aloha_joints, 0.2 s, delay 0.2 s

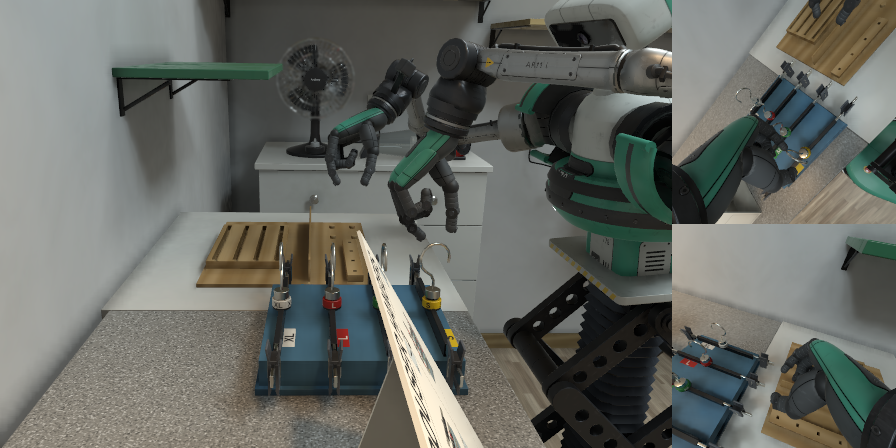R joints 71 43 -50 121 58 -81 76, 484 -35 203, 1 47 -88, 100 -1 1, 20, tips 15 23 124, 15 71 125, 6 43 74, -10 40 66, -21 39 59. L joints 141 64 -119 125 102 -78 43, 383 192 186, -35 8 -93, -90 23 36, 16, tips 14 -25 125, 15 -68 125, 6 -44 74, -10 -40 66, -21 -39 60. Torso joints 273. Base. Camera 553 927 421, -4 -95 -30, -100 4 2
[2.463, 1.112, -2.074, 2.178, 1.785, -1.367, 0.752, 0.17, 0.014, -0.025, 0.125, 0.015, -0.068, 0.125, 0.006, -0.044, 0.074, -0.010, -0.040, 0.066, -0.021, -0.039, 0.060, 1.239, 0.747, -0.875, 2.112, 1.013, -1.417, 1.323, 0.20, 0.015, 0.023, 0.124, 0.015, 0.071, 0.125, 0.006, 0.043, 0.074, -0.010, 0.040, 0.066, -0.021, 0.039, 0.059, 0.273, 0.000, 0.000, 0.000]

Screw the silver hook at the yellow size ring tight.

[2.551, 0.995, -2.163, 2.203, 1.763, -1.549, 1.818, 0.17, 0.015, -0.025, 0.124, 0.015, -0.068, 0.125, 0.006, -0.044, 0.073, -0.010, -0.041, 0.065, -0.021, -0.039, 0.060, 1.238, 0.747, -0.876, 2.112, 1.013, -1.417, 1.322, 0.20, 0.015, 0.023, 0.124, 0.015, 0.071, 0.125, 0.006, 0.043, 0.074, -0.010, 0.040, 0.066, -0.021, 0.039, 0.059, 0.273, 0.000, 0.000, 0.000]
